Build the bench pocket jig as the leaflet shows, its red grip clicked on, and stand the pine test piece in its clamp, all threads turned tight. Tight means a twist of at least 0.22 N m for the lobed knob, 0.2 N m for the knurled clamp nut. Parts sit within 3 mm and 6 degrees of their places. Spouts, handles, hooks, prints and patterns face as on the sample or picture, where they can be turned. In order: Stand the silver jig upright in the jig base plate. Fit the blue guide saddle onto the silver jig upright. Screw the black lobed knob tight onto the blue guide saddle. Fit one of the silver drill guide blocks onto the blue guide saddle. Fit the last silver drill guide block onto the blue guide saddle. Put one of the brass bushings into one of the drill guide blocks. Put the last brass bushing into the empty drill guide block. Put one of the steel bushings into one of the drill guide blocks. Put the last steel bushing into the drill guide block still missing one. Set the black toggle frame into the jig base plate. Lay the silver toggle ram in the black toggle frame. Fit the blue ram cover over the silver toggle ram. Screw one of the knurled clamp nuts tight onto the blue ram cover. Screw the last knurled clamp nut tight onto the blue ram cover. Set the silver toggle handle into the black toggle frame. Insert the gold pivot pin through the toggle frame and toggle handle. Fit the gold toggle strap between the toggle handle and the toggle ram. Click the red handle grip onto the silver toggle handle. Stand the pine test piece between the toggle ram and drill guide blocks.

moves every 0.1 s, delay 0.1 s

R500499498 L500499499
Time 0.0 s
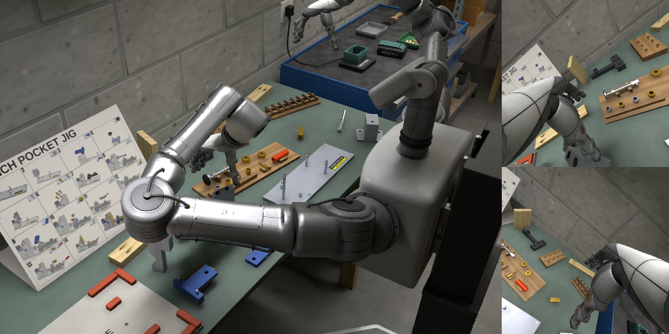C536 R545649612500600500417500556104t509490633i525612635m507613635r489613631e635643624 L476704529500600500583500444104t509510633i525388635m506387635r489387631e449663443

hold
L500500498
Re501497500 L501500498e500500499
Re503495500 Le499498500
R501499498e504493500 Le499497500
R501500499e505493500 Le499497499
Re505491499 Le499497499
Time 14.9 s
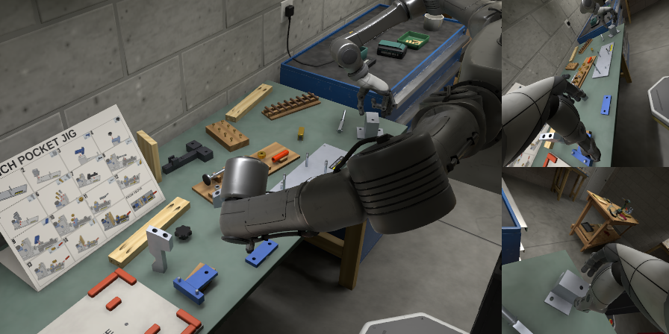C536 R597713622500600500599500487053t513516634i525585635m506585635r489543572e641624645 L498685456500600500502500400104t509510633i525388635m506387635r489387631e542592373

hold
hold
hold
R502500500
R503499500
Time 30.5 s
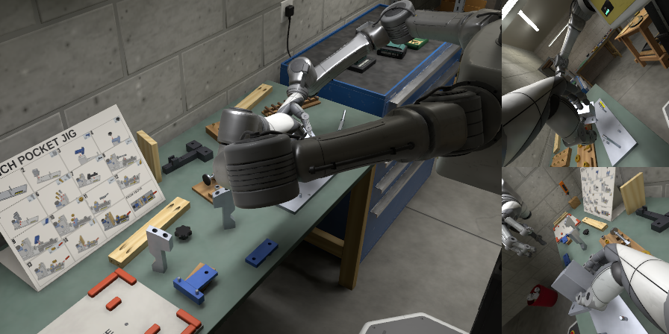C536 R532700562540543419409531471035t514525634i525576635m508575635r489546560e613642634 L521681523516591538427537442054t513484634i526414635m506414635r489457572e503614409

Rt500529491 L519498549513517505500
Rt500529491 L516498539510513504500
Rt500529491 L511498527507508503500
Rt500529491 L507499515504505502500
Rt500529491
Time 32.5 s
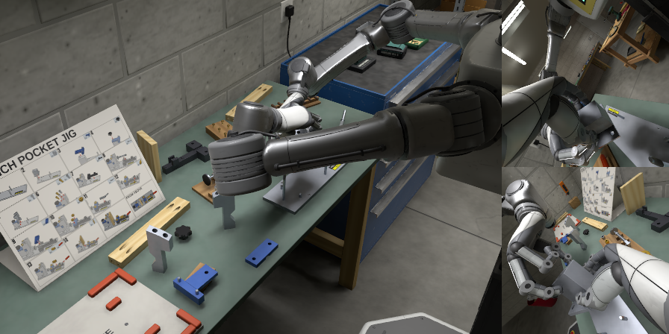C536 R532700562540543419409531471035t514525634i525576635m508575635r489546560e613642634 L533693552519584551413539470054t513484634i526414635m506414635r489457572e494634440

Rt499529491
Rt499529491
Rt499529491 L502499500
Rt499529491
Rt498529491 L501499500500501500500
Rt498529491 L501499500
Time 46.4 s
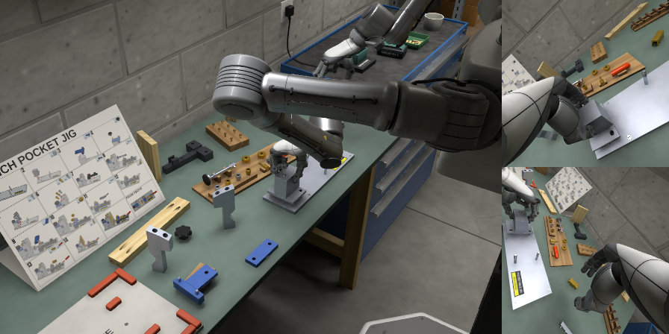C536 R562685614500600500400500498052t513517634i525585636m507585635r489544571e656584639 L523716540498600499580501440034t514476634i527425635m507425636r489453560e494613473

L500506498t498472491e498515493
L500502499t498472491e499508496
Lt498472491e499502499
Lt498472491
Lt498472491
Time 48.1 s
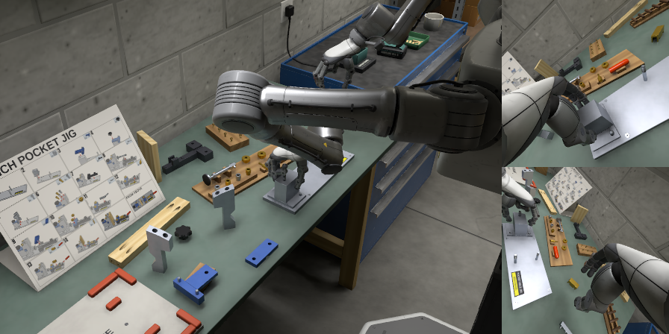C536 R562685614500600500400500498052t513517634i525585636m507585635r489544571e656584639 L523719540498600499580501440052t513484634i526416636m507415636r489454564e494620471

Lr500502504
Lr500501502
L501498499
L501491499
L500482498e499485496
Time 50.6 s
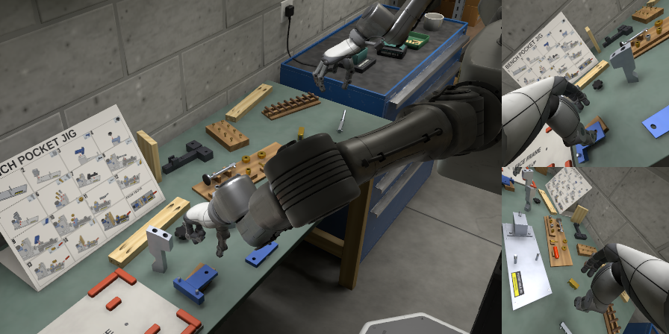C536 R562685614500600500400500498052t513517634i525585636m507585635r489544571e656584639 L472711466500600500576500435054t513484634i526414636m507414636r489457571e518603389

L485520475
L491513484
L496505493
hold
L501499500
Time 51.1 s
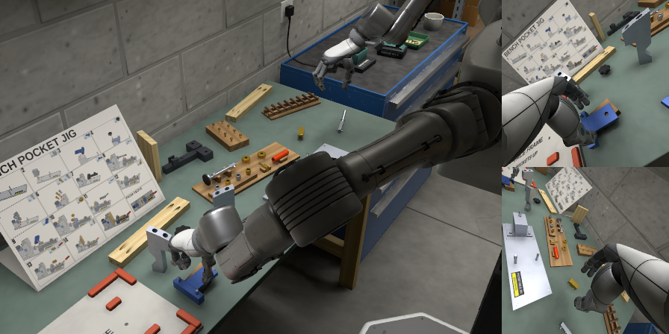C536 R562685614500600500400500498052t513517634i525585636m507585635r489544571e656584639 L466719457500600500576500435054t513484634i526414636m507414636r489457571e519609386

hold
L501500500500501500500
L502504501
L503510502
L502514502
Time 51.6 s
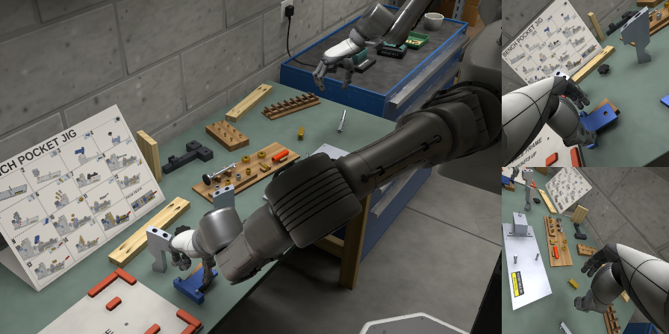C536 R562685614500600500400500498052t513517634i525585636m507585635r489544571e656584639 L466720457500600500576500435054t513484634i526414636m507414636r489457571e519610387

L502516501
L501514500
L501511499
hold
L502501500
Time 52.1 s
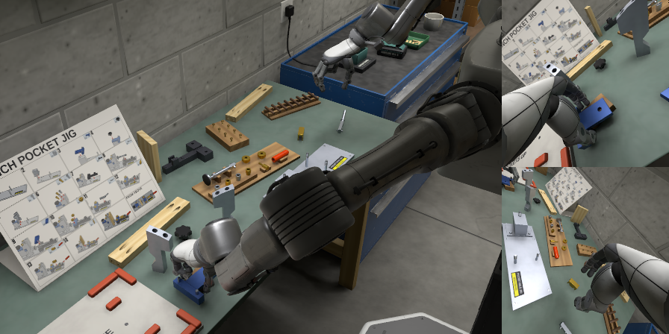C536 R562685614500600500400500498052t513517634i525585636m507585635r489544571e656584639 L466728457500600500576500435054t513484634i526414636m507414636r489457571e517616387

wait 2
Lt500498500i500502500m500503499
Lt501495500i500505500m500506499
Li500505500
L502500499500500500500t501496500i500505500m500499500
L502500499t501496500i500505500m500498500
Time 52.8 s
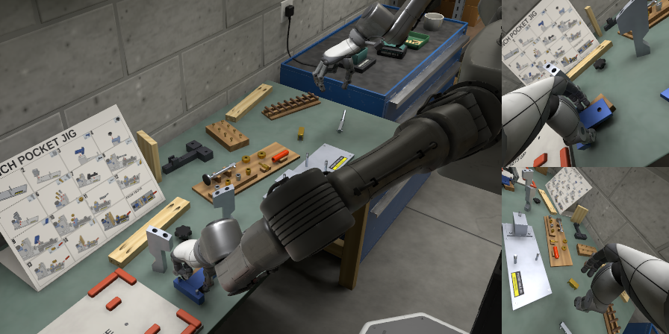C536 R562685614500600500400500498052t513517634i525585636m507585635r489544571e656584639 L466728458500600500576500435047t513480634i526417636m507418635r489457571e517617387

Li500506500
Lt500501500i500501500
Lt500497499i500503499m500503499
Lt501489498i499506499m499506499r500500497
Lt501482496i499510498m499509498
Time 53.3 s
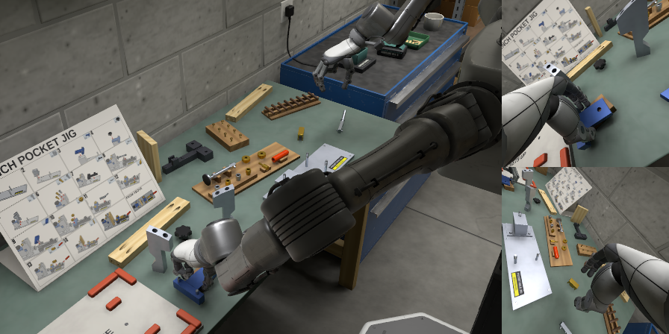C536 R562685614500600500400500498052t513517634i525585636m507585635r489544571e656584639 L466728458500600501576501435044t514478634i526418636m507417635r489457571e517617387

Lt501484496i499510498r500500497
Lt501485497i499512498m500509498r500500497
L501499499t500485497r500500497
L501493499t500485496r500500497
L501486500t500484496r500499497
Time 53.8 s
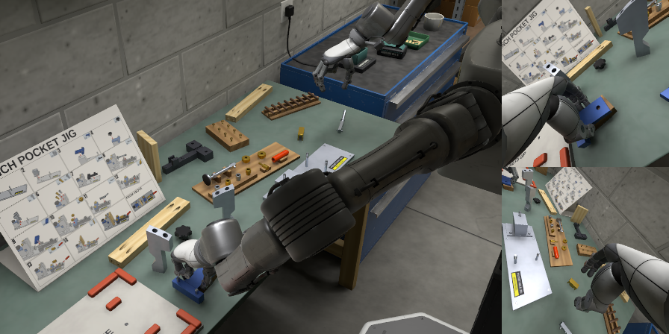C536 R562685614500600500400500498052t513517634i525585636m507585635r489544571e656584639 L466728458500600501576500435035t515473633i526421635m507421634r489456566e517617387

L501481500t501484496i499510498m500507498r500499497
L501482500t501483496r500499497
L501488500t501483496r500499498
Lt501483495
Lt500483495r500498499
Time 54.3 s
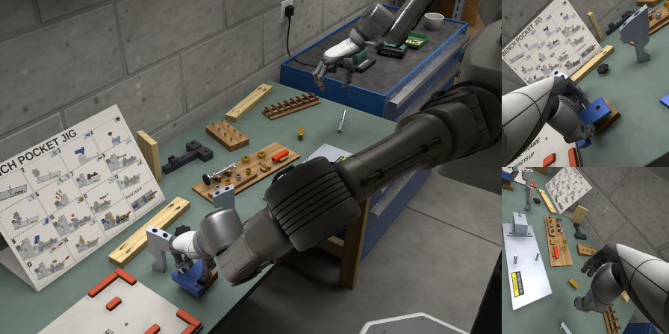C536 R562685614500600500400500498052t513517634i525585636m507585635r489544571e656584639 L466721458500600500576500435035t515473634i526421635m507422634r489455561e519611386

Lt500483495
Lt500484496
Lt500484496
Lt500484496
L502498501t500484496
Lt500484496
Lt500483496
L501499500t500483496
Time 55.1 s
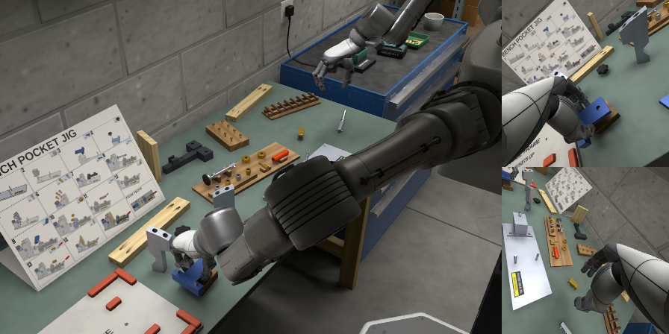C536 R562685614500600500400500498052t513517634i525585636m507585635r489544571e656584639 L466721458500600500576500435035t515473633i526421635m507422634r489453560e519611386

Lt500483496
L504496502500503500500t500483495
L508493505500508500500t500483495
L516487510500517500500t500483495
L524481516500525500500t500484496
L529477520501531500500t500484496
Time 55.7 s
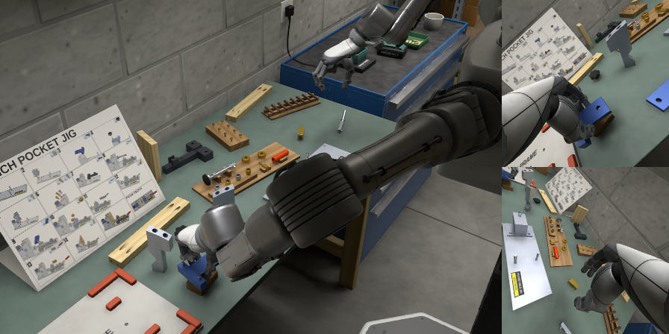C536 R562685614500600500400500498052t513517634i525585636m507585635r489544571e656584639 L470718461500600500563500423035t515473633i526421635m507422634r489453560e519609386

L532476522501534500500t500484496e500489502
L532476523500535500500t500483496
L532478523500535499500t500483496
L531479526500536499500t500483495
L531481527501536499500t500483495
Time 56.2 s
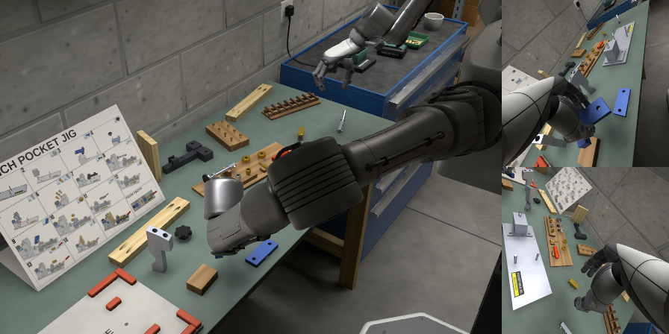C536 R562685614500600500400500498052t513517634i525585636m507585635r489544571e656584639 L486706473500600501507501400035t515473633i526421635m507422634r489453560e519603388

L530483529501536499500t500483495
L529486531501536499500t500484496
L528488533500536500500t500484496
L528489535500536500500t500484496
L528491536500535500500t500483496
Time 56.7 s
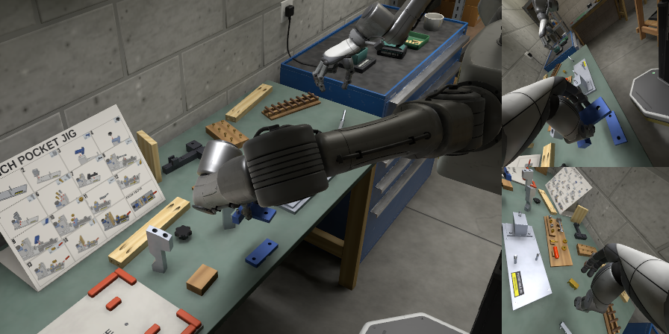C536 R562685614500600500400500498052t513517634i525585636m507585635r489544571e656584639 L501699488500600502446502416035t515473633i526421635m507422634r489453560e510604398

L527493538501535500500t500483496e473505551
L525495538501535500500t500483495e474505558
L524497538500535500500t500483495
L522499539501535500500t500483495
L520501539501535500500t500483496
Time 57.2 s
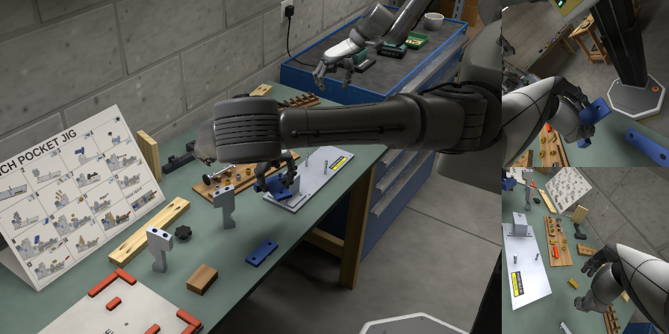C536 R562685614500600500400500498052t513517634i525585636m507585635r489544571e656584639 L513697508501600502406502465035t515473633i526421635m507422634r489453560e497606425

L518504539501535500500t500484496
L516505540501535501500t500484496
L514508540501534501500t500483495
L513508541501534501500t500483495
L511508536501531501500t500483495e511509567
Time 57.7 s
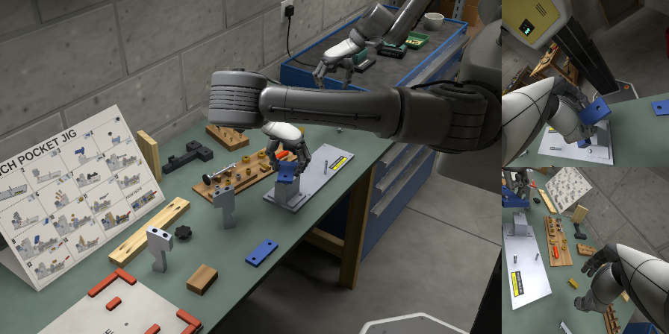C536 R562685614500600500400500498052t513517634i525585636m507585635r489544571e656584639 L521701529503600502404502528035t515473633i526421635m507422634r489453560e493613460

L510507530501525501500t500483496
L507508521501519501500t500484496
L505509514501513501500t500483496
L502507507501507501500t500483496
L501503501501503500500t500483496
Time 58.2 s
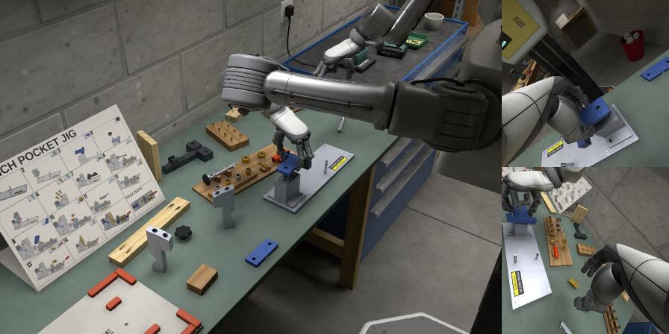C536 R562685615500600500400500498052t513517634i525585636m507585635r489544571e656584639 L525706543503600502421501562035t515473633i526421635m507422634r489453560e498617485

Lt500483495
Lt500483495
Lt500483495
Lt500483496
Lt500483496
L499499498t500483496
Lt500483495
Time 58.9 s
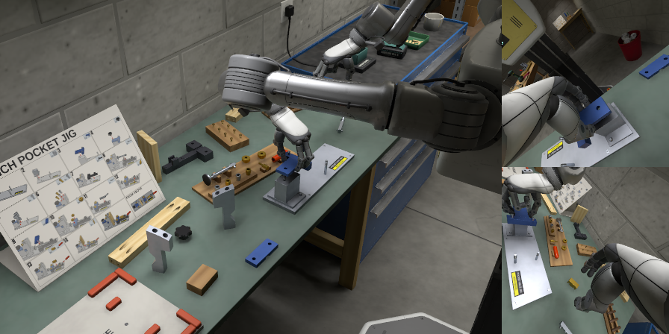C536 R562685615500600500400500498052t513517634i525585636m507585635r489544571e656584639 L525706543503600503422501563035t515473633i526421635m507422634r489453560e498617487

Lt500483495
Lt500483495
Lt500483496
L501499498t500483496
L500499497500500501500t500483496
L500501497t500483495
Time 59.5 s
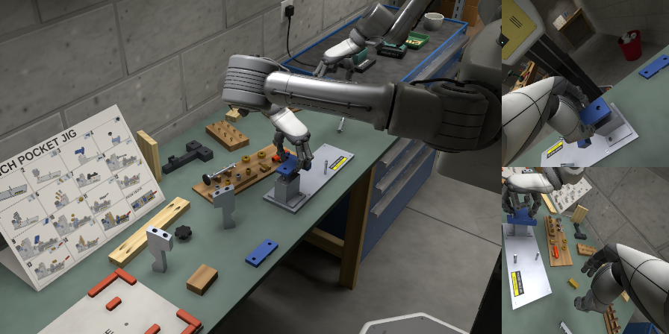C536 R562685615500600500400500498052t513517634i525585636m507585635r489544571e656584639 L525706543503600503422501563035t515473633i526421635m507422634r489453560e498618486

L500503497t500483495
L500506498t500483495
L500507498t500483495
L501508498t500483496
L501507498t500483496
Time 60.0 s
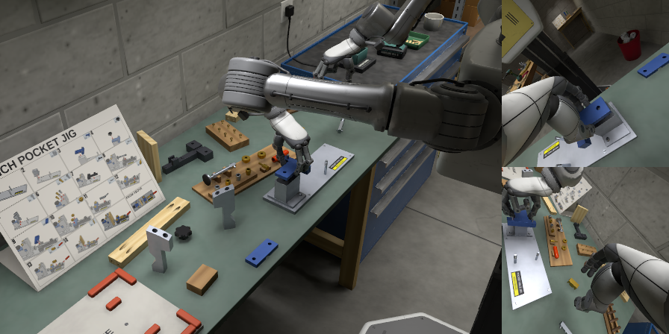C536 R562685615500600500400500498052t513517634i525585636m507585635r489544571e656584639 L525709542502600503422500563035t515473633i526421635m507422634r489453560e498619487

L500507499t500483496
L500506499t500483495
L500505498t500483495
L501502498t500483495
L501500499t500483495
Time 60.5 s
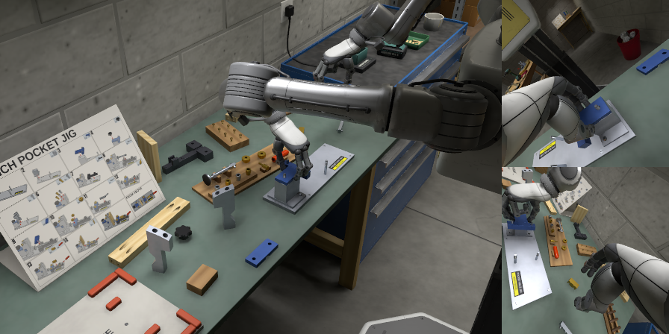C536 R562685615500600500400500498052t513517634i525585636m507585635r489544571e656584639 L525713542502600502422500563035t515473633i526421635m507422634r489453560e499622487

Lt500483495
Lt500483496
L500500498t500488497i499507499m500505499
Lt500497500i500502500m500501500
Lt500501500i500499500m500499500
hold
Li500499500m500499500
Lt500500499i500499500m500499500
Lt500503500i500496500m500497500
L501499499t498509500i500493500m500493500r500502504
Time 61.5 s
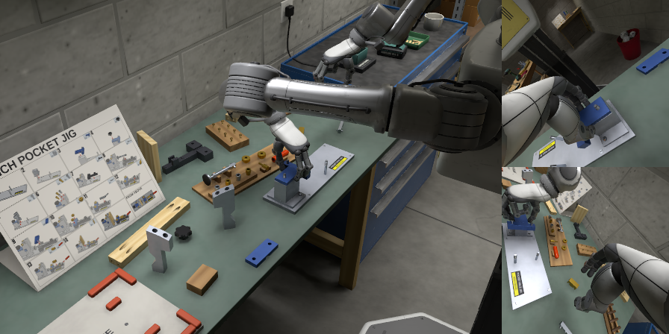C536 R562685615500600500400500498052t513517634i525585636m507585635r489544571e656584639 L525713542502600503422500563039t514475633i526420635m507420635r489453560e499622487

Lt498509501r500501505
Li500498500r500501506
Lr500501506
hold
Lm500500501r500501504
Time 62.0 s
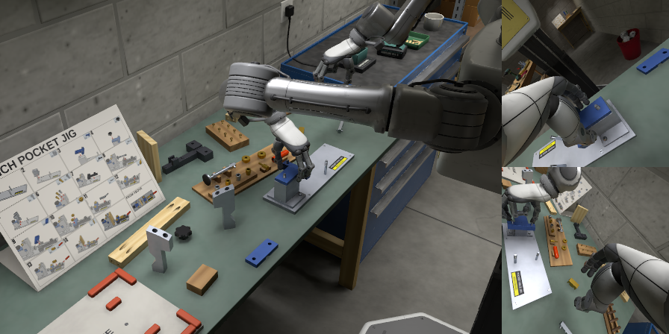C536 R562685615500600500400500498052t513517634i525585636m507585635r489544571e656584639 L525713542502600503422500563055t513485634i526414635m507413635r489455567e499622487

Lr500501502
L500497498
L500489498
L499482498500499500500
L494479498500495500500
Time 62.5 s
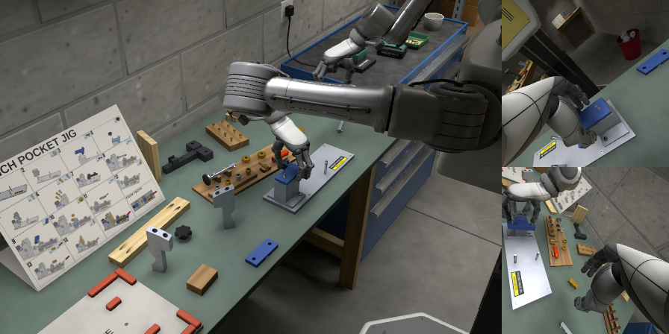C536 R562685615500600500400500498052t513517634i525585636m507585635r489544571e656584639 L525712542502600503422500563055t513485634i526414635m507413636r489456571e499621487

L487481497499490500500
L477486496499484500500
L469491495500478499500
L461494494500471499500
L456495492499467500500
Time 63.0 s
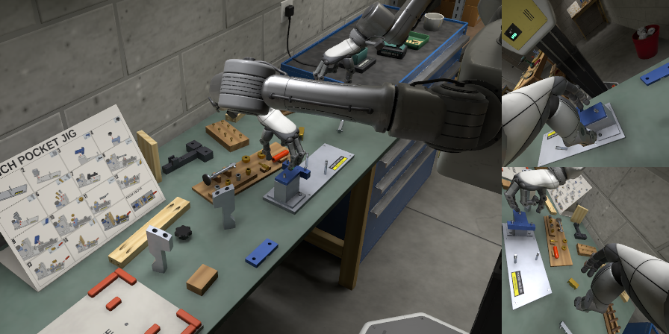C536 R562685615500600500400500498052t513517634i525585636m507585635r489544571e656584639 L516704542502600502410501544055t513485634i526414635m507413636r489456571e496617479

L455497489499465500500
L457499486500465500500e494504468
L458502483500465500500e495504467
L458504481500465500500e497505467
L459507478499465500500
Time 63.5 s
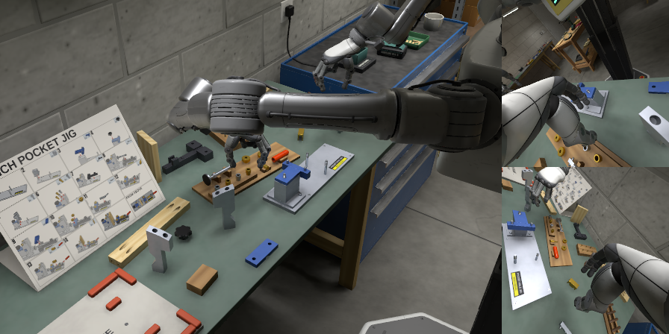C536 R562685614500600500400500498052t513517634i525585636m507585635r489544571e656584639 L492703536502600501402502483055t513485634i526414635m507413636r489457571e493619462

L460507476500465501500
L463511473500465501500
L466513472500465501500
L469516471500465501500
L471519470500465501500
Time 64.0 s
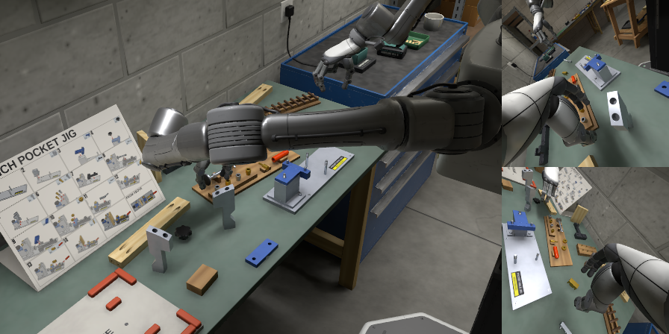C536 R562685614500600500400500498052t513517634i525585636m507585635r489544571e656584639 L471708524501600501432501427055t513485634i526414635m507413636r489457571e493621442

L474522469500465501500
L477523468500465501500
L479523469500467501500
L482521473500471501500
L488516480500479501500
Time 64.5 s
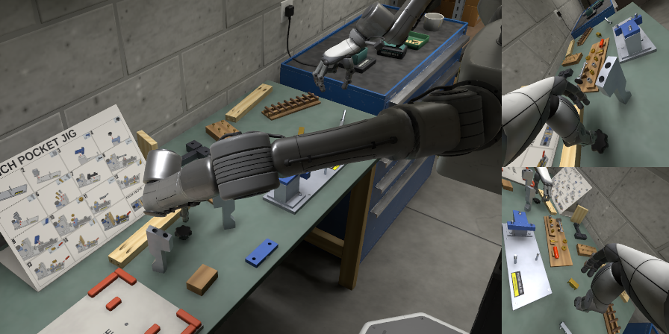C536 R562685614500600500400500498052t513517634i525585636m507585635r489544571e656584639 L457719508501600500488500401055t513485634i526414635m507413636r489457571e496625425

L493510488500487501500
L497504495500494501500
L500500499500498501500
L502499500
hold
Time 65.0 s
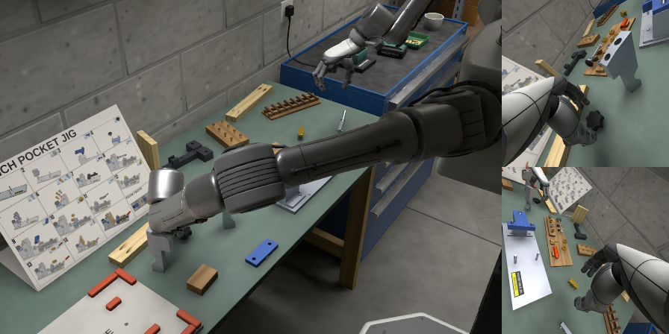C536 R562685614500600500400500498052t513517634i525585636m507585635r489544571e656584639 L453724502500600500511500401055t513485634i526414635m507413636r489457571e498626420

hold
hold
L502499500
L502499501
hold
hold
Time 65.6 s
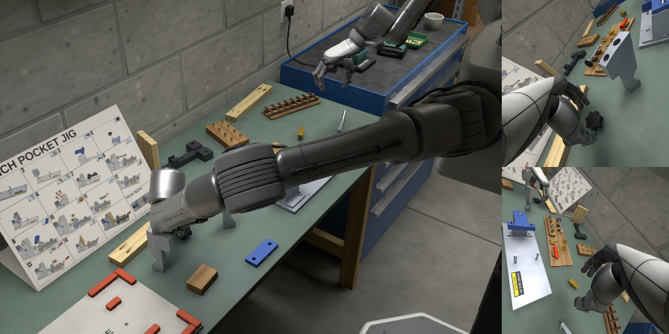C536 R562685614500600500400500498052t513517634i525585636m507585635r489544571e656584639 L453724502500600500511500401055t513485634i526414635m507413636r489457571e498626420

L501500500
L501506500
L502512500500499499500
L502515499
L501513500
L501508500
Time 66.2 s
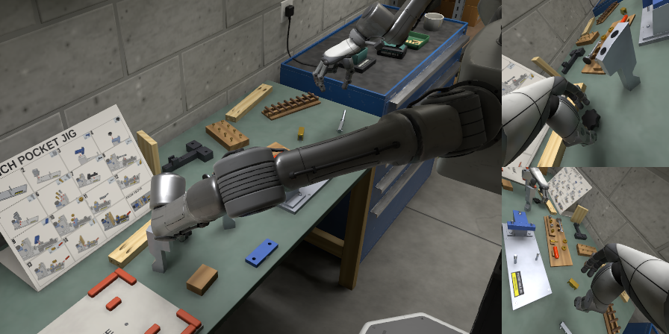C536 R562685614500600500400500498052t513517634i525585636m507585635r489544571e656584639 L453729502501600500512500401055t513485634i526414635m507413636r489457571e498630421

hold
hold
hold
Lt501496500i499504500m500504500
Lt501495500i499505500m500506500
Lt501495500i500505500m500506500
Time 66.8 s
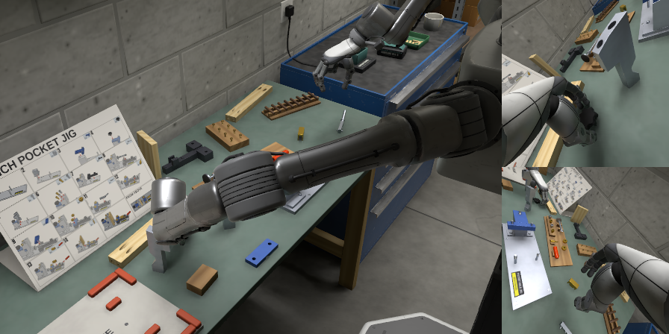C536 R562685614500600500400500498052t513517634i525585636m507585635r489544571e656584639 L453731502501600500512500401054t513484634i526415635m507414636r489457571e498632422

Lt501496500i500505500m500506500
Lt501496500i500505500m500506500
Lt501496500i500505500m500506500
Lt500501500i500505500m500503500
Li500505500m500500499
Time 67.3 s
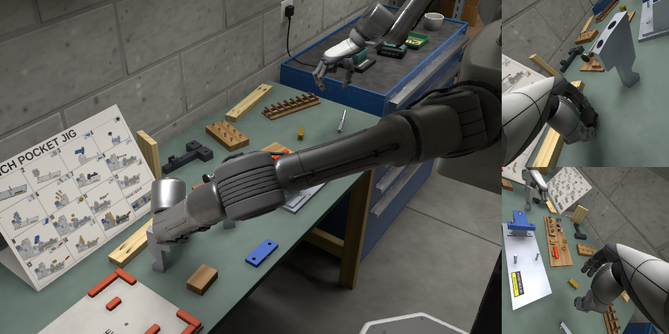C536 R562685614500600500400500498052t513517634i525585636m507585635r489544571e656584639 L453731502501600500512500401039t514478634i526423635m507423636r489457571e498632422

Lt501494499i500501500m499503499
Lt501484498i499503499m499507498r500500498
Lt502483497i499504499m500508498r500500497
Lt501485497i499506498r500500497
L501496499t501485497i499508498m500509497r500500497
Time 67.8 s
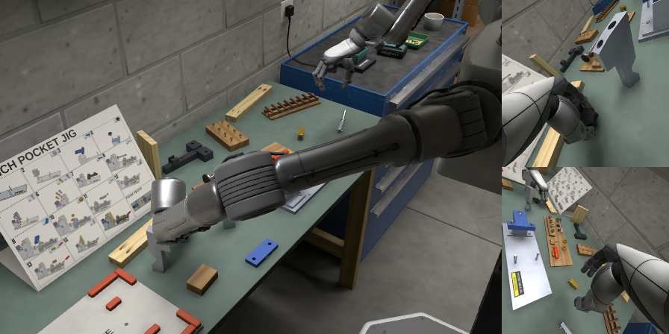C536 R562685614500600500400500498052t513517634i525585636m507585635r489544571e656584639 L453731502501600500512500401037t514477634i525424636m507424635r489456569e498632422

L501489499t501485497r500500497
L501483500t501484497r500500497
L501482500t501484496m500510497r500499497
L502486500t501483496i499508498r500499497
L501492500t501483496i499509498r500499497
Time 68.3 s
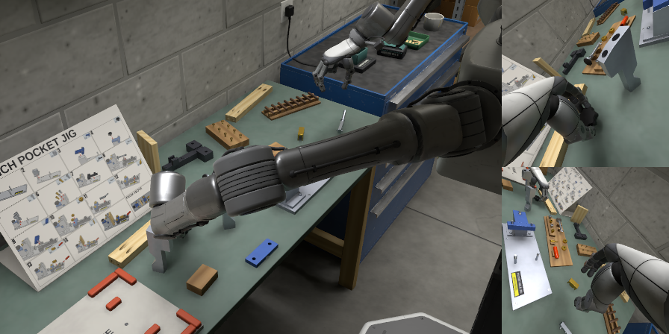C536 R562685614500600500400500498052t513517634i525585636m507585635r489544571e656584639 L453726502501600500512500401036t514477634i525424635m507425635r489456564e498627420

Lt501483496
Lt501482496r500499498
Lt501482496
L503495502500498500500t501481496m499510497r500498499
L507488506500495500500t501481496i499509498m499511497
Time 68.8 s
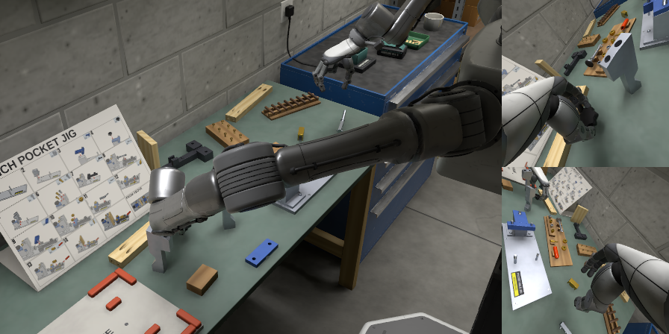C536 R562685614500600500400500498052t513517634i525585636m507585635r489544571e656584639 L453724502501600500512500401036t514477634i526425635m507425635r489454561e498626420

L512477514500490501500t501480496
L518465523499484501500t501479495i499510498
L524456530499479500500t501479495m500511496
L528451534500476500500t501479495
L526458529500479500500t501479495
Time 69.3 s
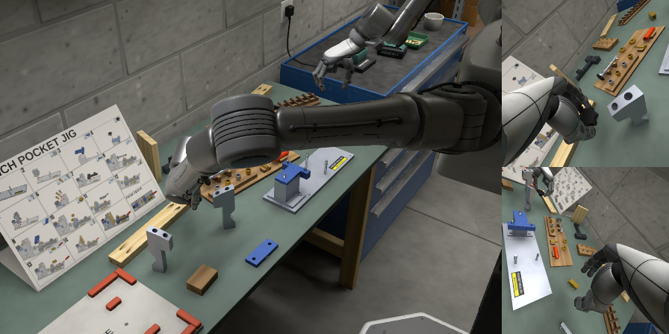C536 R562685614500600500400500498052t513517634i525585636m507585635r489544571e656584639 L461709513500600500538500407035t514477634i526425635m506425635r489453560e497607426

L520470520500485500500t501479495e506453536
L515482512500490500500t501479495e504480515
L513489506499491500500t501479495e502491507
L513490506499492500500t501479495e502491510
L514488510499492500500t501479495e502490513
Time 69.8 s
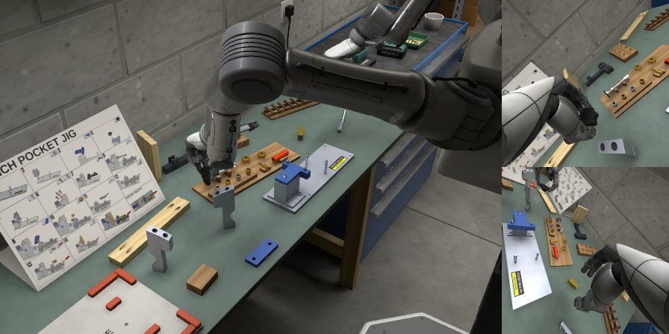C536 R562685614500600500400500498052t513517634i525585636m507585635r489544571e656584639 L470696521500600500559500420035t514477634i526425635m506425635r489453560e499585439

L519487514500490500500t501479495e502491514
L534484522500483501500t501479495e500495518
L550485525500477501500t501479495e497503524
L560492523499474501500t501479495e491518530
L562503518499474500500t501479495e489531540
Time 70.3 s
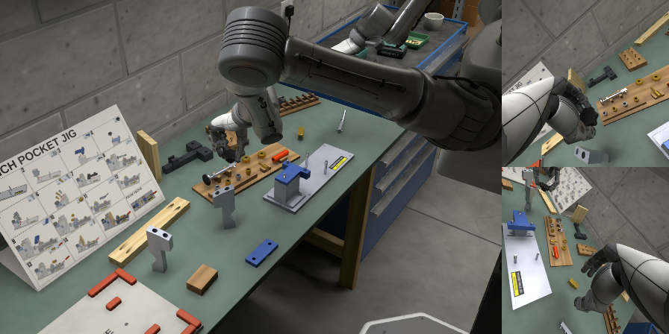C536 R562685614500600500400500498052t513517634i525585636m507585635r489544571e656584639 L487689531500600500580500440035t514477634i526425635m506425635r489453560e500581446

L561515512500474500500t501479495
L557523507500475501500t501479495
L549524503500479501500t501479495
L539522501500484500500t500479495
L526519500500489500500t500479495e501530528
